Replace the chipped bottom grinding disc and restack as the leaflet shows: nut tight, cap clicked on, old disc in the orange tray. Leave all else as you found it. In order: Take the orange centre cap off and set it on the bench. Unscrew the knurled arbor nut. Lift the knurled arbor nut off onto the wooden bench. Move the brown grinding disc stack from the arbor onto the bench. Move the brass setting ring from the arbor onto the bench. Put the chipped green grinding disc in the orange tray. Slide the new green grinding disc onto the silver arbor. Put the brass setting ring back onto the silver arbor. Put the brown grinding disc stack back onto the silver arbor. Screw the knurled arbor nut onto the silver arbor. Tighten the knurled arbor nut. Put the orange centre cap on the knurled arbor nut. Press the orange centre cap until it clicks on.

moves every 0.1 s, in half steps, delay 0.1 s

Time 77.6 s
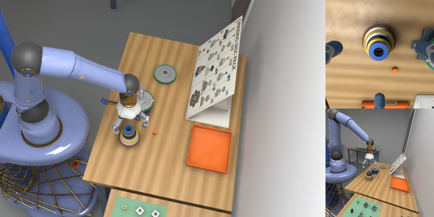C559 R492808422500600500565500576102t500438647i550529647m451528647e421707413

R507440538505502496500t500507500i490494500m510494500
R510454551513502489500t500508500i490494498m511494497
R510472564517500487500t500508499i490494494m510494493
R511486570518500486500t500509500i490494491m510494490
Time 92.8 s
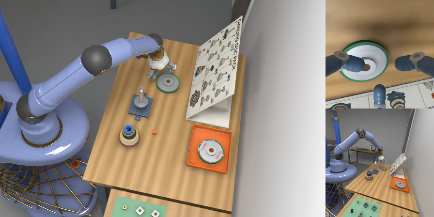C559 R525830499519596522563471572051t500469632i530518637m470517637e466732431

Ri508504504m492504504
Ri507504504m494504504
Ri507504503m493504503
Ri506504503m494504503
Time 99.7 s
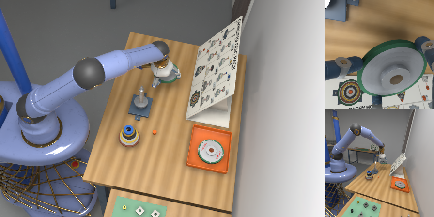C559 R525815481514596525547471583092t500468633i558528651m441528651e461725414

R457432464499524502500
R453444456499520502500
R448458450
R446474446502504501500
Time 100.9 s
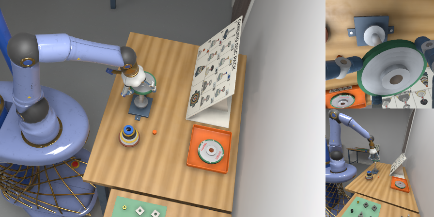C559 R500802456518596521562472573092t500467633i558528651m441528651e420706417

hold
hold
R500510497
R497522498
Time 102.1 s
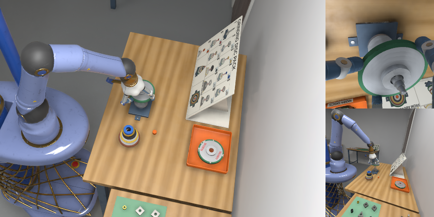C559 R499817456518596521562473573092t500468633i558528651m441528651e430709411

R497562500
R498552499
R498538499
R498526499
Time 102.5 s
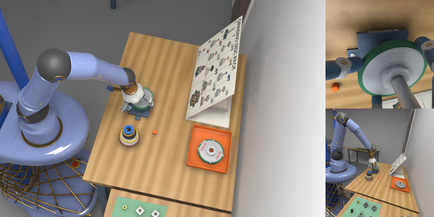C559 R499832456518596521563473573092t500468633i558528651m441528651e442714410

R497512500
hold
hold
R498500499m522495502
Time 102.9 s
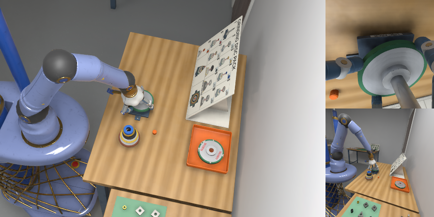C559 R499834456518596521563472573092t500468633i558528651m441528651e443714411

Rt500494506i483498502m517497502
Rt500478513i496502501m506504501
Rt500461514i507508498m494508498
Rt500460507i512511495m488511495
Rt500475501i512510495m490510495
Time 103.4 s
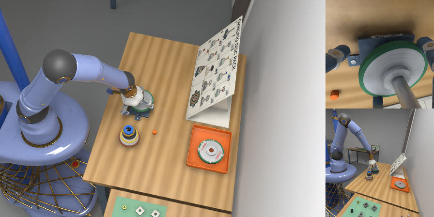C559 R499835456518596521563472573118t500438648i561533651m438533651e443714411

Rt500489499
Rt500494499m497503499
hold
Ri500501500
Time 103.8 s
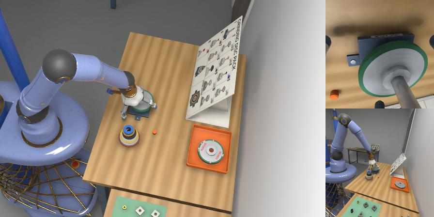C559 R499835456518596521562472573142t500419647i571540647m429541646e443714411

R500496500t500506500i497499500m503498500
R500482500t500512500i492496500m508496500
R500464500t500512500i490494500m510495500
R500444500t500509500i490494500m510495500
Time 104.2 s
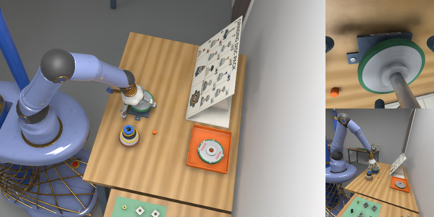C559 R499832456518596521562472573134t500427647i565538647m434538647e442714411

R501428498t500506500i490494500m509495500
R501412498t500505500i490494500m509494500e438478504
R502400497t500505500i490494500m509494500
R501396488t500506500i490494500m509494500
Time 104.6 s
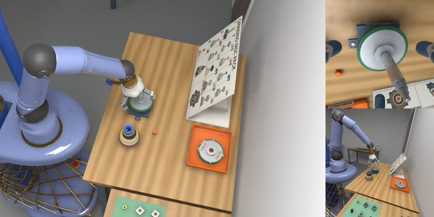C559 R499815455518596521562472573110t500435647i553530647m446531647e430709411

R496404478499500502500t500507500i490494500m509495500
R490432449491500509500t500508500i490494500m510495500
R488460422484500515500t500508500i490494500m510495500
R486484403481500519500t500508500i491495500m510494500
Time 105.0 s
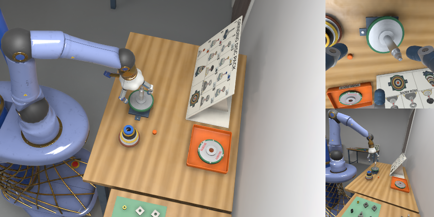C559 R497797445514598515564480574084t500445647i540523647m458524647e415706421

R484502399480500520500t500508500i495498500m504497500
R484524407480500517500t500508500i496498500m505497500
R487546419482500514500t500511500
R488568445489500509500t500504499i493496498m508496498
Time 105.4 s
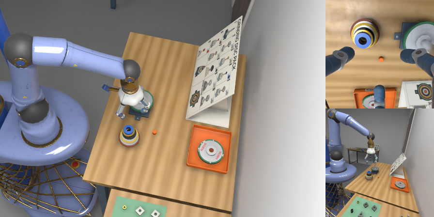C559 R494800427503600504565495576069t500454647i535520647m464521647e417706417

R493582465t500515496i480488493m521488493
R496572485t500502500i499500500m501499500
R498550496t500501501i506504502m494503502
R498526499m489506503
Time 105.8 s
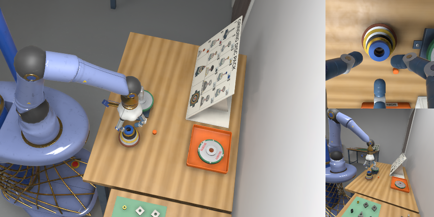C559 R493815421500600500565500576047t500464646i525514645m475515645e425708408

Ri506503501
hold
hold
R497518500
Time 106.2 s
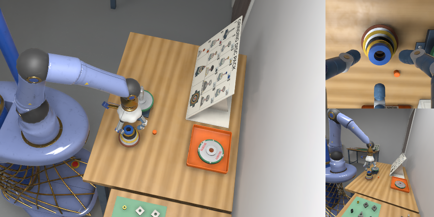C559 R493817421500600500565500576062t500461647i534519647m466519647e427709406

R494536501
R494544501
R497542500
R499534502e525514479
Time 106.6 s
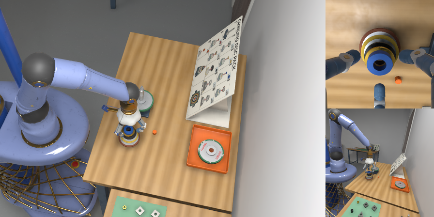C559 R492825421500600500565500576062t500461647i534519647m466519647e431710404

R500526500e517510483
R500514500
hold
hold
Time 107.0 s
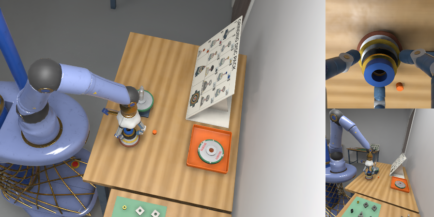C559 R492829421500600500565500576062t500461647i534519647m466519647e435713401

hold
Rt500506500i495497500m505497500
Rt500512500i490494500m510495500
Rt500503499i496498499m504498499
Rt500507498i491495498m509495498
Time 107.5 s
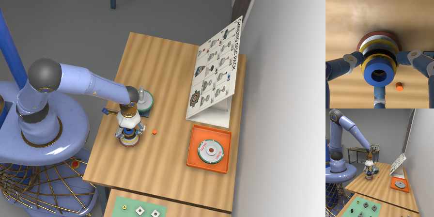C559 R492829421500600500565500576048t500469647i528516647m472516647e435713401

Rt500509496i488493495m512493495
Rt500511497i486492495m514492495
R500492500
R500482500i488493496m512493496
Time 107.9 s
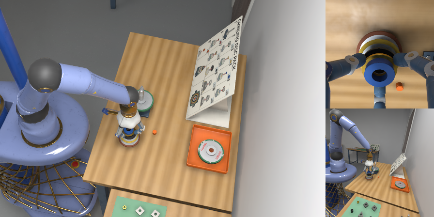C559 R492829421500600500565500576044t500470646i526515646m474515646e435713401

R498480499
R498488499
hold
hold
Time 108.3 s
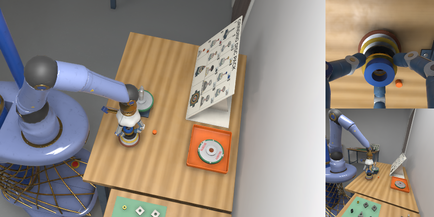C559 R492826421500600500565500576044t500470646i526515646m474515646e432711402

hold
R501474498
R503446500
R502422504
R503408512
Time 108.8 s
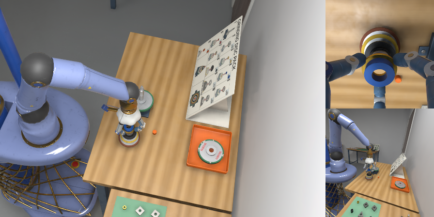C559 R492821421500600500565500576044t500470646i526515646m474515646e429710404

R510410537
R518422563
R526452583
R530476598
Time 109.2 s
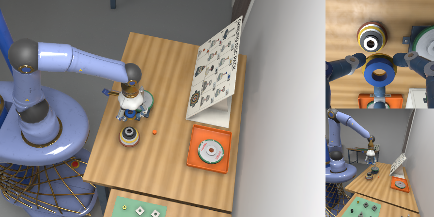C559 R495801431501600500565500576044t500470646i525515646m474515646e423707412

R531492604
R531498604
R526502590
R521506573
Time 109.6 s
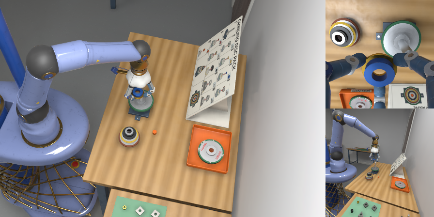C559 R501799450500600499565501576044t500470646i526515646m474515646e435711410

R513518544
R507526525
R501518508
R499506502
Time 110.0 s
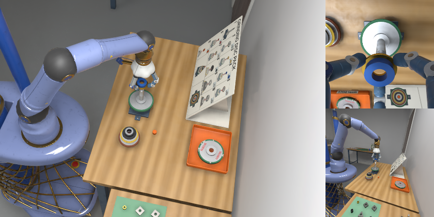C559 R504803461500600500565501576044t500470646i526515646m474515646e444715412

hold
hold
R501508498
R501518498e513508492
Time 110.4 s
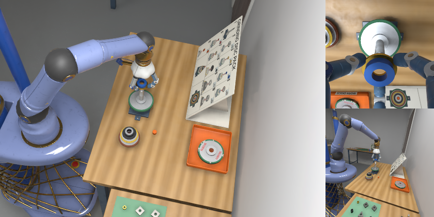C559 R504804461500600500565500576044t500470646i526515646m474515646e444715412

R502526501
R500530500
R500530500
R498526499500506500500
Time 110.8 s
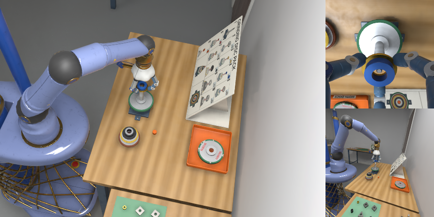C559 R504809461500600500565500576044t500470646i526515646m474515646e447716411

R500518500500536500500
R500508500500566500500
R500502500501582498500
R500502500500586500500m512495496
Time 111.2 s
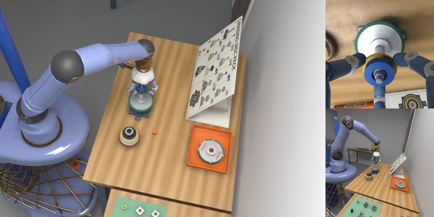C559 R504813461500600500586500550044t500470646i526514646m474515646e447716414

R500502500500586500500
R500504500500586500500
R500504500500586500500
R501506498498580499500
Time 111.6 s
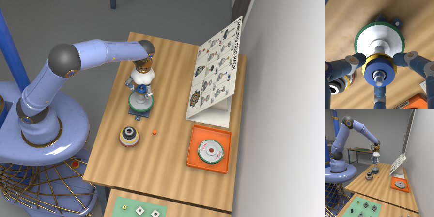C559 R504814461500600500600500497044t500470646i526514646m474515646e446715417

R501526498498550499500e509504504
R500548500
R500560500
R500558500
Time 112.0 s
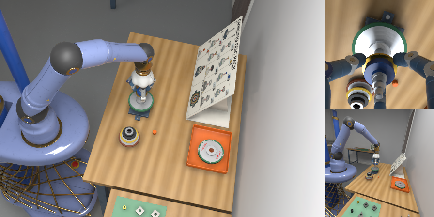C559 R504820461500600500591500459044t500470646i526514646m475515646e448716419

R500544500
R498530499m511493496
R498514499
R500504500
